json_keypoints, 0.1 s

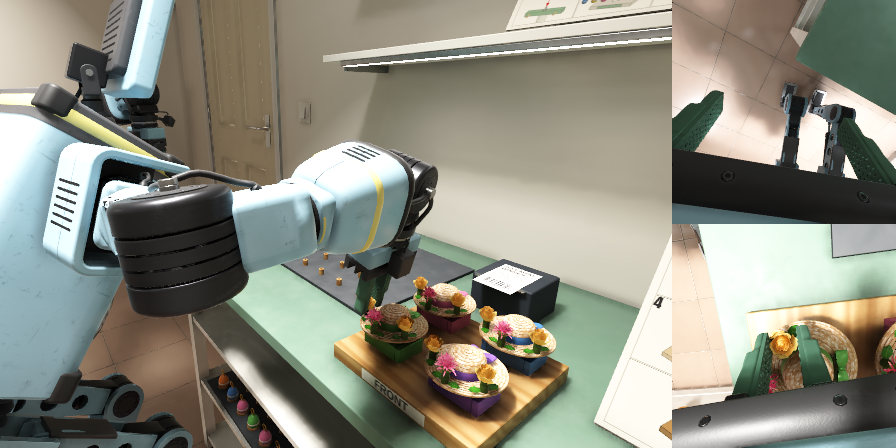R 292 -551 95, 3 25 -97, 99 -16 -1, 24. L 366 215 205, 0 0 -100, 0 -100 0, 110. Base. Camera -188 -855 407, 75 58 -31, 61 -79 0
{"right": {"points": [288.4, -581.5, 211.4, 269.6, -547.7, 95.7, 313.6, -554.6, 95.1]}, "left": {"points": [365.9, 214.9, 325.2, 365.9, 149.8, 205.3, 366.0, 279.8, 205.2]}, "base": [0.0, 0.0, 0.000]}

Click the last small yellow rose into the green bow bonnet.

{"right": {"points": [288.2, -581.5, 208.9, 281.5, -549.6, 92.9, 301.2, -552.8, 92.6]}, "left": {"points": [365.9, 214.9, 325.1, 366.0, 149.8, 205.2, 366.0, 279.8, 205.1]}, "base": [0.0, -0.1, 0.000]}
